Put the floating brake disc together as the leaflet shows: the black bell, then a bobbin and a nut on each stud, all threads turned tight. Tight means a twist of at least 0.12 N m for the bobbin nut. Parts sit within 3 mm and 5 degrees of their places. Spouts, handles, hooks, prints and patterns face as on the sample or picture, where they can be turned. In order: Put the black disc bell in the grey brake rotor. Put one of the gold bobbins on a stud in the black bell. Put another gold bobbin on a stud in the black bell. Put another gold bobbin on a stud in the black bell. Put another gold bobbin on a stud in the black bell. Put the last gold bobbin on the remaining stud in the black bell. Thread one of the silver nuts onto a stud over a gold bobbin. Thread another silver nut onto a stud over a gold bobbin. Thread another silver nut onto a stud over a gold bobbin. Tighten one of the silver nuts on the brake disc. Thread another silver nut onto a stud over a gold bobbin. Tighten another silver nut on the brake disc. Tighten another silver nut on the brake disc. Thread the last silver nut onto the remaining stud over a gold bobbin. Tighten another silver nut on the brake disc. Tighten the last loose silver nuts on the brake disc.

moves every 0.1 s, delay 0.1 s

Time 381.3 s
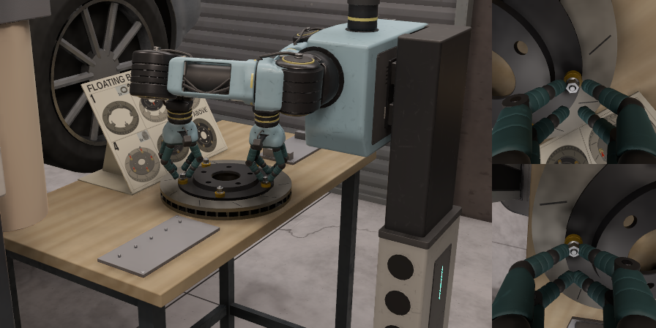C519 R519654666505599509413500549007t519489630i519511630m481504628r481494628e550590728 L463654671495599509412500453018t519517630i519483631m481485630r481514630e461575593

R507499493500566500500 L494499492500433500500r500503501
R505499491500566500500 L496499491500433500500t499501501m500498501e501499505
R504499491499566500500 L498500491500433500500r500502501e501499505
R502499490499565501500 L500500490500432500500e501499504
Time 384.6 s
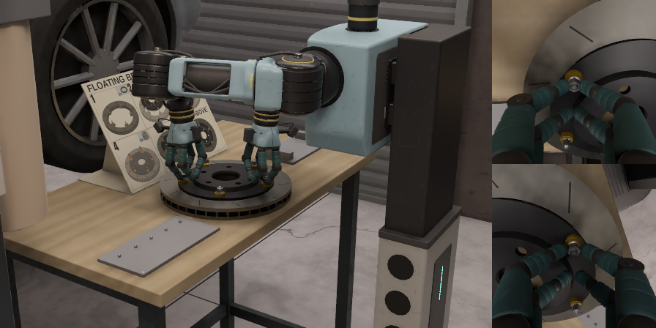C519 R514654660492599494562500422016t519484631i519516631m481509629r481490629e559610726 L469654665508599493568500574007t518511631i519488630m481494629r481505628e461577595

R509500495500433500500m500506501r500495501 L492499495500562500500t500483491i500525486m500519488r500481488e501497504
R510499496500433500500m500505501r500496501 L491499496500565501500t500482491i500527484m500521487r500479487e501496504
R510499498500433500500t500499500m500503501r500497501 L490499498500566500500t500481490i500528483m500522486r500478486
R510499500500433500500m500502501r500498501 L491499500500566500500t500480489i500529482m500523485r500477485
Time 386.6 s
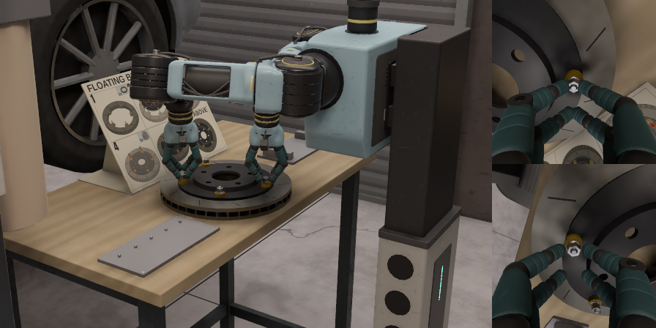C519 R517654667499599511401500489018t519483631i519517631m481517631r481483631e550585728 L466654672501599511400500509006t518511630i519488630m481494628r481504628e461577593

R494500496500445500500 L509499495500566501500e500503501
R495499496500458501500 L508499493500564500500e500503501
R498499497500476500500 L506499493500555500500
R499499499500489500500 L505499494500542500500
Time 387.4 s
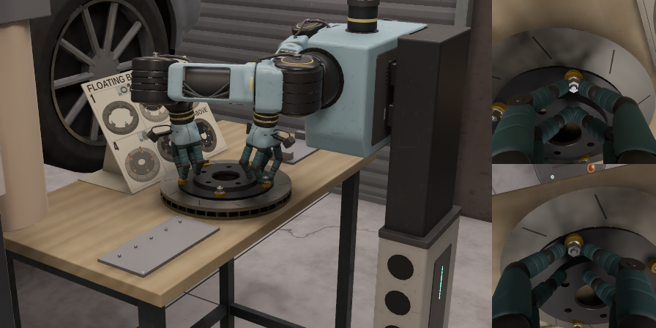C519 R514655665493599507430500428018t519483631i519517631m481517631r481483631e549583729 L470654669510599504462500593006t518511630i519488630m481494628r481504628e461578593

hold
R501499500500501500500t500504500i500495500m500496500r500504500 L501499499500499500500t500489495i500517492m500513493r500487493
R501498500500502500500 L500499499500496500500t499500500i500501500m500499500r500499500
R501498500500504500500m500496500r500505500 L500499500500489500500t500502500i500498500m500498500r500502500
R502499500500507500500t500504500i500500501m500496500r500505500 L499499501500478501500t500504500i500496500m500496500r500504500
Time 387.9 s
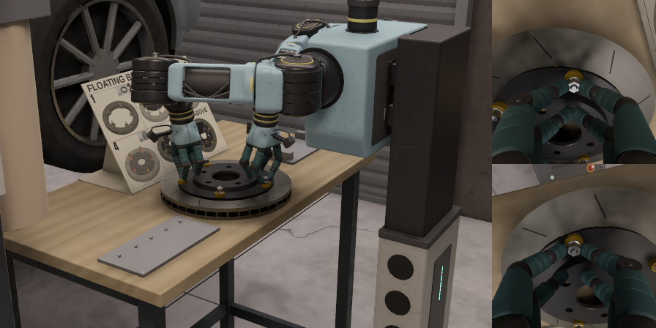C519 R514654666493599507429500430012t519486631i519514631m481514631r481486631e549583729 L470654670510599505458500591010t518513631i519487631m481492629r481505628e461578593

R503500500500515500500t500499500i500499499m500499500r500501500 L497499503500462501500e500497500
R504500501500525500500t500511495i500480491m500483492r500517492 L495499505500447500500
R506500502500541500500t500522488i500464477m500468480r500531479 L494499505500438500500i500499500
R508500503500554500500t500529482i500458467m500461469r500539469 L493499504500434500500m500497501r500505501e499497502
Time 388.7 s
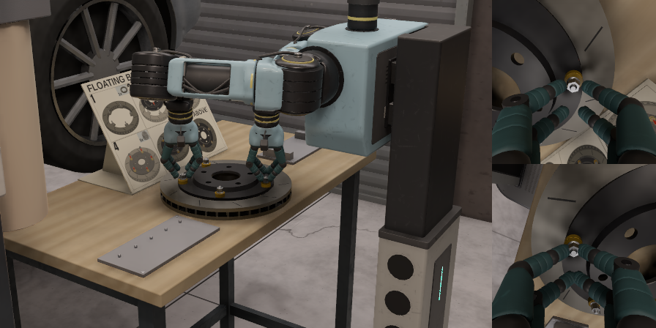C519 R518654666503599510405500530006t519489629i519511630m481505627r481496627e550588728 L464654672497599510404500473017t518517631i519483631m481485631r481515630e461576594

R509499494500566500500 L493499494500434500500
R508499493500566500500 L494499493500433500500r500502501e501498503
R506499491500566500500 L496499492500433500500e501497504
R505499491500565500500e503506500 L497499491500433500500e501497505
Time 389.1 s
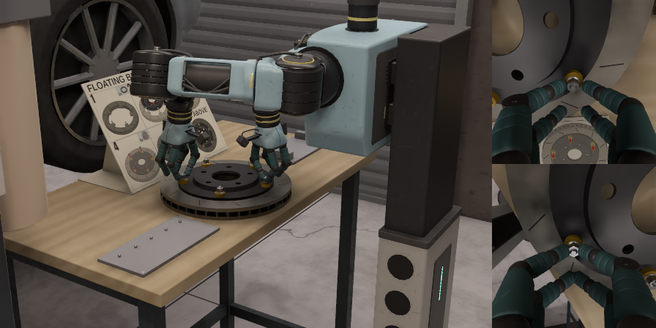C519 R521655664510599505457500590006t518489629i519511630m481505627r481496627e552593728 L462654670491600505455500411017t518517631i519483631m481483631r481517631e461575594

R503499490499565500500e506512501 L499500490500433500500t501501501e500499504
R501499490499566501500e508516501 L501500489500434501500e501500504
R499499490499566501500 L503499490500434500500e501501505
R497499491500566500500 L505499491500434500500e501501505
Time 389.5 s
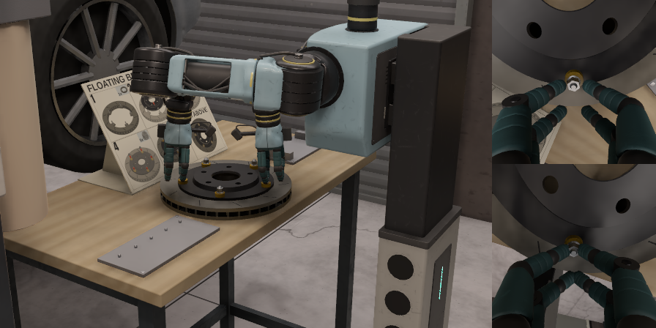C519 R521655661509599496536500593006t518489629i519511630m481505627r481496627e554598729 L461654666490599496535500406018t519518631i519483631m481483631r481517631e462575595

R495499492500566500500 L507499492500433500500
R494499493500566500500 L509499493500433500500
R493499495500566501500e505508500 L510499495500433500500e500503502
R492499496499566501500e507512499 L510500496500434500500e500502502
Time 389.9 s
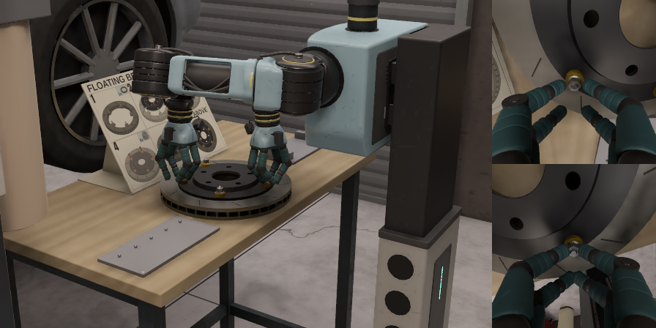C519 R519655658504599491593500537006t518489629i519511630m481505627r481496627e556602728 L464654663496599491593500463018t519518632i519483631m481483631r481517631e462575596

R491499499499565501500e507514497 L510500499500434500500e500501501
R491499500499565500500 L510500500500434500500e500503500
R492499502500566500500 L510499502500433500500e500503499
R492499504500566500500 L509499504500435500500e500502498
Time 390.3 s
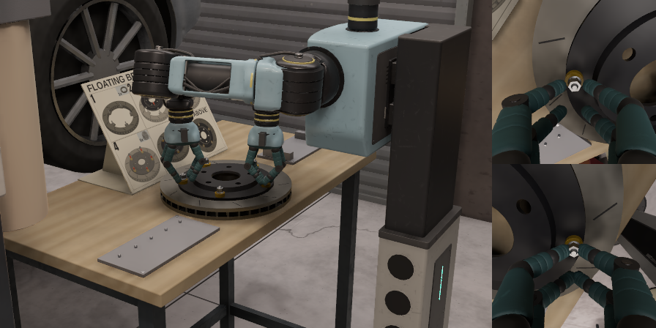C519 R515655658496599490591500458006t518489629i519511630m481505627r481496627e559607727 L468654663504599491590500543018t519518632i519483631m481483631r481517631e462576595

R494499506500566500500 L507499505500445500500e500502499
R495498507500564500500 L505499504500459500500
R497499506500554500500 L503500502500476500500
R498499505500541501500 L502500500500489500500
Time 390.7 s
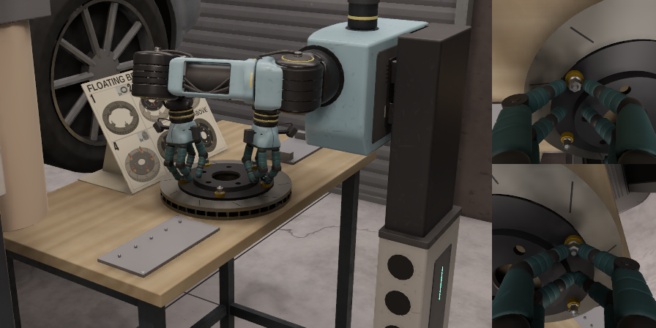C519 R513655661491599496535499406006t519489629i519511630m481505627r481496627e560612725 L469654665509599495554500584018t519518632i519483631m481483631r481517631e461576595

R500499503500524501500
R500498501501511500500
hold
Rt500528483i500458466
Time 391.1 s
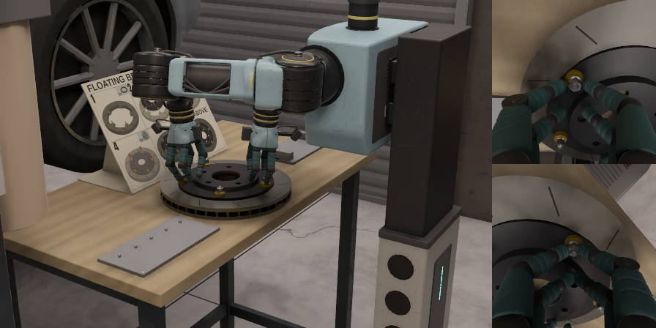C519 R513655662490599499514500401006t519489629i519511630m481505627r481496627e561613724 L470654665509599495551500586018t519518632i519483631m481483631r481517631e461576595

R501499500500500500500
hold
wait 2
R501498500500499500500t500522488i500466477m500473481r500527481 L501500500500501500500t500494500i500504501m500505500r500494500
R501498499500496500500t500508497i500487494m500490495r500510495 L502500500500502500500
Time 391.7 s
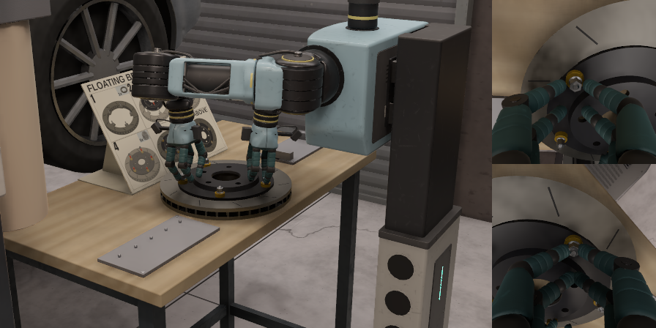C519 R513655662490599498514500401006t519489629i519511630m481505627r481496627e561613724 L469654665509599495552500586018t519518632i519483631m481483631r481517631e461576595

R502499498500488500500t500499500i500501500m500501500r500499500 L502500500500504500500t500494500m500505500
R502499497501478500500t500497500i500503500m500503500r500497500 L501499499500507500500t500498500i500503500m500502500r500498500
R504499495501462500500t500496500i500504500m500504500r500496500 L499499498500515500500t500493497i500510496m500509496r500491496
R505499493501447500500 L498500497500526500500t500486493i500520490m500519490r500481490e501499503
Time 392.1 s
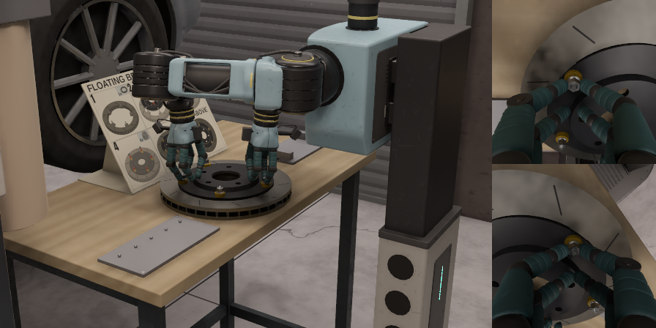C519 R513654661490599497532500405012t519486630i519514631m481508628r481493628e560612725 L470654665509599494557500582011t519513632i519486632m481488631r481512631e461577595

R507500493500437500500 L496500495500543500500t500483491i500524487m500522487r500477487
R508500493500434500500t500501500i500502500m500503501r500496501 L494499495500558500500t500485492i500522488m500516491r500484491
R509500495500433500500t500499501i500502500m500506502r500494502 L492499496500567500500t500481491i500527485m500520488r500480488e501497503
R510499496500433500500t500498501i500502500m500507502r500493502 L490499497500570500500t499480490i500529483m500522487r500478486e501495504
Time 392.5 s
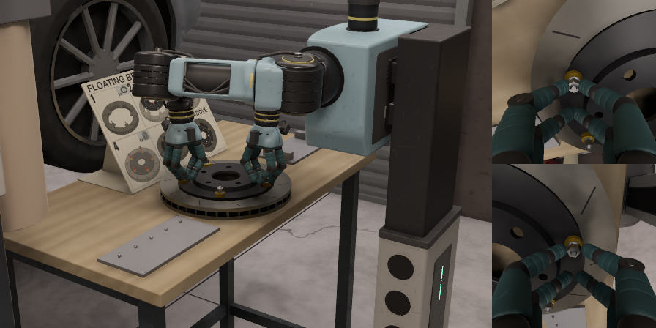C519 R515655658495599491589500454016t519484630i519516631m481510628r481490628e558607727 L468654664504599490592500539007t519511630i519488631m481495628r481505628e462576596

R511499499500433500500m500506502r500494502 L490499500500571500500t499479489i500531481m500524485r500476484
R511500501500433500500i500501500m500505501r500495501 L490499502500572500500
R509500503501433500500t500499500m500503501r500497501 L491499504501572500500t500479489r500476485
R508500504501433500500 L492499506501572500500i500530482e500497500
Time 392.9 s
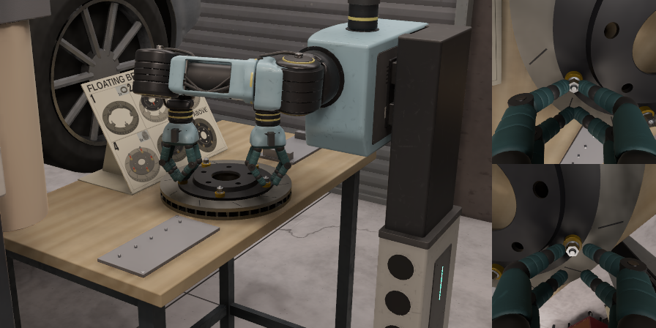C519 R519655658503599490594500534020t519482631i519518631m481517630r481483630e556602729 L464654664496599490589499454006t518511630i519488631m481495628r481505628e462576596

R507499506500433500500t500499500 L494499508501571500500
R507500508500433500500 L496499509500571501500m500523486r500477485
R505500509500433500500r500499500 L499499510500571501500
R503500510501433500500 L501499510500572500500t500480490i500529482m500522486r500477486e499501497
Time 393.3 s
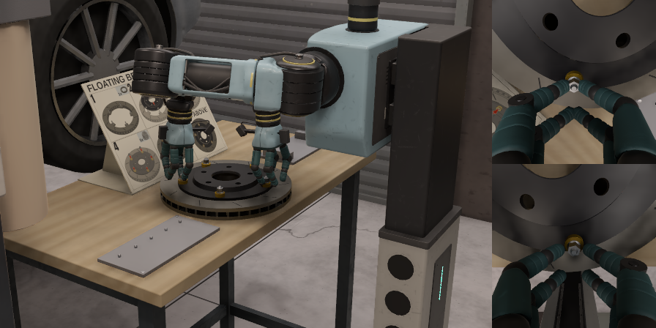C519 R521655661509599496537500593021t519481631i519518631m481518631r481482631e554597729 L461654667490599498520500402006t519511630i519488631m481495628r481505628e462575595

R500499509501433500500 L503499510500572500500e500498499
R498499509501433500500 L505499509500572500500
R497500508500433500500 L508499508500571500500i500528483r500478486
R495499508500433500500 L509499506500571500500t500481491m500521487r500478487e499504496
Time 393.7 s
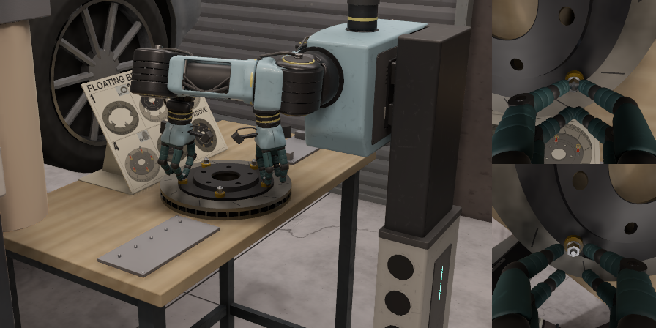C519 R521655664509599505456500590021t519481631i519518631m481518631r481481631e551592729 L462654671492599506436500423006t519511630i519488631m481495628r481505628e461576594

R494500506500433500500 L510499504500571500500e499504497
R493499504501433500500 L511499502500572500500e500503499
R492500502501433500500 L511499500500572500500i500527484m500520488r500479487e499503499
R492500500501433500500 L511499497501572500500t500482491e500504500
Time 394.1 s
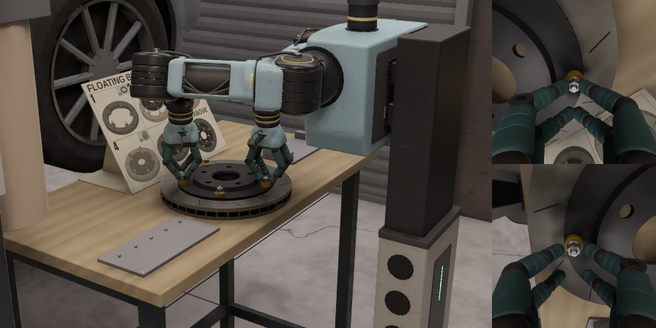C519 R518655667503599510404500528021t519481631i519518631m481518631r481481631e550587728 L466654672500600510400500501006t519511631i519488631m481495628r481505629e461577594

R491499498500433500500 L510499495501572500500i500527485r500480488e500504500
R492499497500435500500 L509499494500569500500i500526485e500503501
R494499496500445500500 L507499494500558500500m500519489
R496500496501458500500 L505499494500544500500
